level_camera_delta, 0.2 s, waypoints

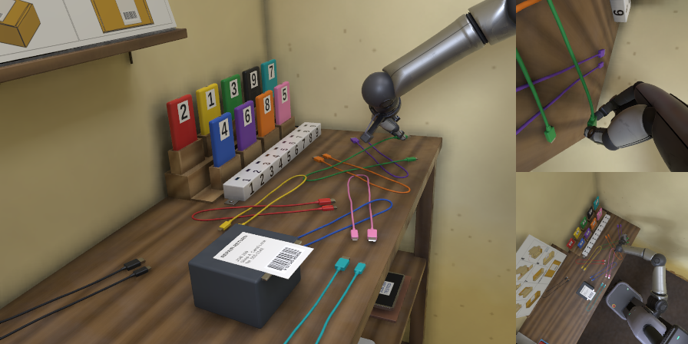R 299 361 1049, 64 74 20, -29 0 96, 4, tips 12 27 104, 13 51 106, 5 37 55, -8 35 48. Base. Camera 419, -3 38 93, 100 8 0

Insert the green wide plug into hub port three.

R473472475495510518496t502509498i501491497m500501499r500500500 B500500500
